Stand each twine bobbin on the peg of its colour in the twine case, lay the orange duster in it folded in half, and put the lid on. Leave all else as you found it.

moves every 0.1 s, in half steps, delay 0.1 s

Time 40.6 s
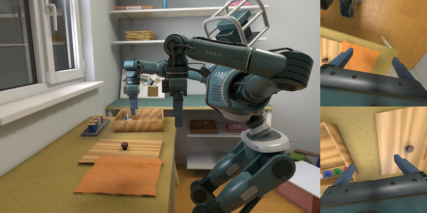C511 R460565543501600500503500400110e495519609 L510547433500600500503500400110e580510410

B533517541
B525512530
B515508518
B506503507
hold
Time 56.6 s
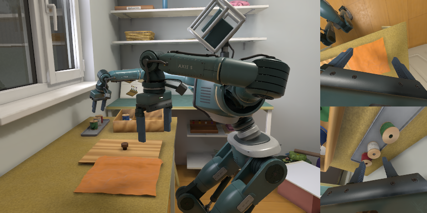C511 R405581617474593527430501429048e489527632 L494557436500600500440500420110e560513402

hold
R500500500
hold
R500514502500498500514
R498536502
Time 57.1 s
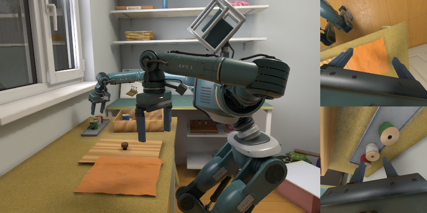C511 R405582617473593527429500429048e488527631 L494557436500600500440500420110e560513402

R499548504
R498546502
R498530502
R500514500
R500502500
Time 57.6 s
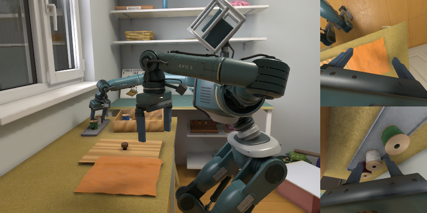C511 R405592618473593527430500429062e488532631 L494557436500600500440500420110e560513402

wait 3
R500500500500500500460
R500500500500500500460
R500500500500500500460
R500500500500500500460
R500500500500500500490
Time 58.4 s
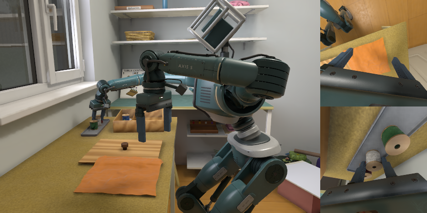C511 R405592618473593527430500429042e488532631 L494557436500600500440500420110e560513402

R500500500500500500490
R500494500500500500490
R500462500
R502426502500498500500
R510410506500486500500
R520416514500472500500
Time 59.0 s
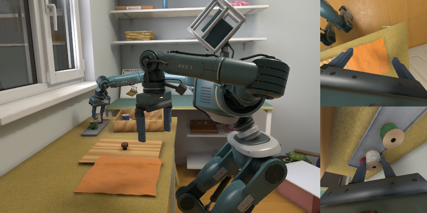C511 R405584618473593527430500429042e489528632 L494557436500600500440500420110e560513402

R542442530500466500500
R562468546500462500500
R573488553500462498500
R575498553500462498500
R575500551500462500500
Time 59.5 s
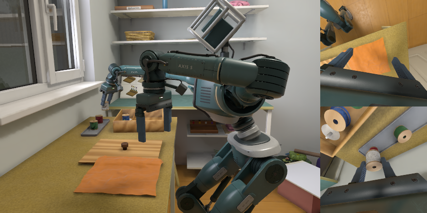C511 R420570628466593515459500409042e509526653 L494557436500600500440500420110e560513402

R576502555500464500500
R575502553500464498500
R573506551500464498500
R563522543500470500500
R546536533500478500500
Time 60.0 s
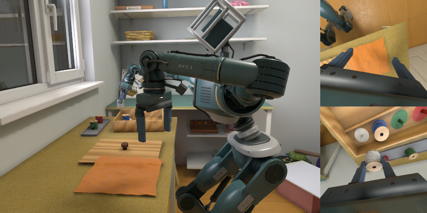C511 R438570641462593504490500401042e529529664 L494557436500600500440500420110e560513402

R524528517
hold
hold
R500500500500500500500
R500500502
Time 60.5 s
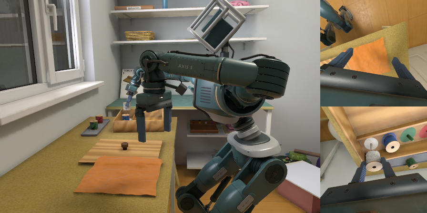C511 R445576646462593500500500400042e537531666 L494557436500600500440500420110e560513402

hold
R500502500
R500518500
R500534500
R500544502
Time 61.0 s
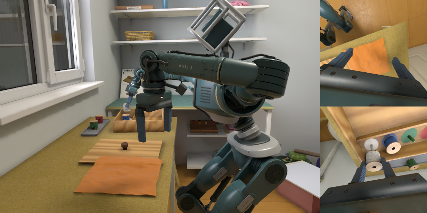C511 R445579646462593500500500400042e538532666 L494557436500600500440500420110e560513402

R500544500
R502540500
R500532500
R500526502
R500520500
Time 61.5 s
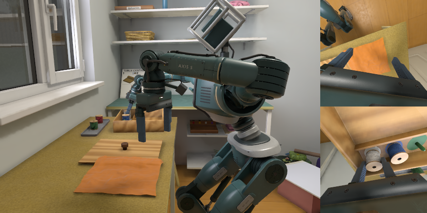C511 R445590646462593500500500400042e538532666 L494557436500600500440500420110e560513402

hold
R500502500
hold
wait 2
R500502500500500500510
R500502500500500500507
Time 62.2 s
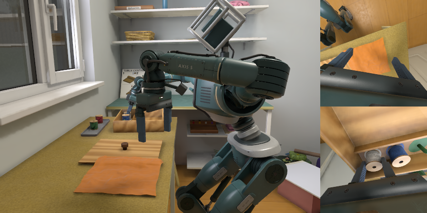C511 R445591646462593500500500400042e538532666 L494557436500600500440500420110e560513402

R500500500
hold
R500492500
R500464500
R498430498
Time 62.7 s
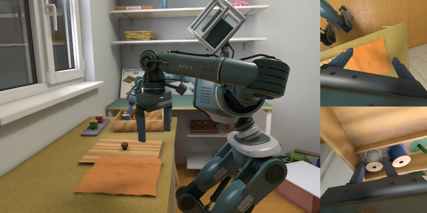C511 R445590646462593500500500400049e538532666 L494557436500600500440500420110e560513402

R482416494
R462420486500504500500
R435450476500506498500e427480477 Le500502500
R412482466502506500500
R399498463
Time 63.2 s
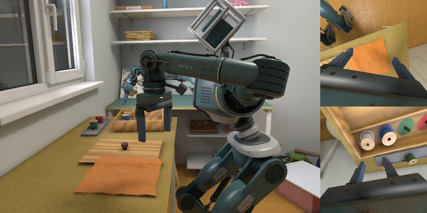C511 R437572643463593500498499400049e529530664 L495557436500600500440500420110e560513402

R401508463500504500500
R402512465500506500500
R408520465500506500500
R430540473
R457556483500502502500
